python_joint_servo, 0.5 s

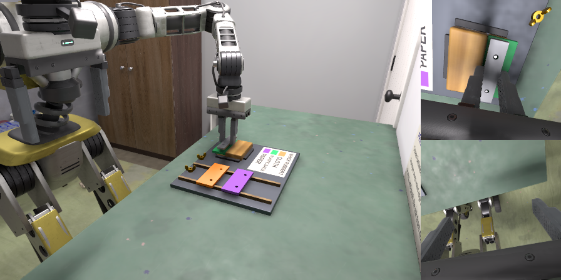R joints 115 57 -94 122 -70 97 -114, 346 -207 244, 0 0 -100, 0 -100 0, 110. L joints 99 58 -117 116 -94 71 151, 382 244 47, 0 0 -100, -100 -5 0, 21. Torso joints 375. Base. Camera 723 -470 397, -44 80 -41, 87 49 0
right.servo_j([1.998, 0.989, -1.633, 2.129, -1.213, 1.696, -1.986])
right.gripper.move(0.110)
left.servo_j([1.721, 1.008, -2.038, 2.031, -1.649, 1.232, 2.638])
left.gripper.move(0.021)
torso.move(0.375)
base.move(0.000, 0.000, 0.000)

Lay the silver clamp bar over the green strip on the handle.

left.servo_j([1.708, 1.004, -2.043, 2.026, -1.662, 1.220, 2.641])
left.gripper.move(0.000)
